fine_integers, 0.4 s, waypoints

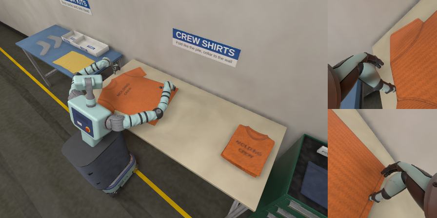R 747 -276 37, 0 0 -100, 99 15 0, 63, tips 13 2 105, 18 77 105, 3 78 105. L 653 342 78, 0 -2 -100, -99 -17 1, 63, tips 13 -2 105, 18 -77 105, 4 -77 105. Base. Camera -301 -977 1317, 50 39 -77, 58 -82 -3
74700,-27612,3739,-20479,-23822,2,6324,1275,152,10480,1765,7721,10509,350,7752,10523,65268,34234,7835,23847,-20176,139,6327,1275,-154,10482,1770,-7739,10512,351,-7745,10529,0,0,0

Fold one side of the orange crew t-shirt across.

74679,-27585,3792,-20478,-23823,-3,6319,1291,117,10478,1762,7710,10542,348,7736,10523,65624,33436,7977,23744,-20570,-24,6363,1290,-210,10466,1768,-7801,10545,350,-7795,10528,2,13,3
